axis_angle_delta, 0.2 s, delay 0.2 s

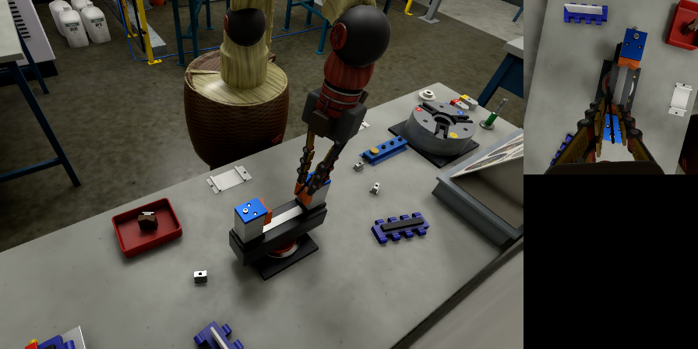R 516 -357 226, -1 -14 -99, -100 5 0, 20. Camera 684 -769 692, -39 56 -73, 78 63 7

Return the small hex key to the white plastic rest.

position: -0.2 0.2 0.0; rotation: 0.19 -0.98 0.00 16.6
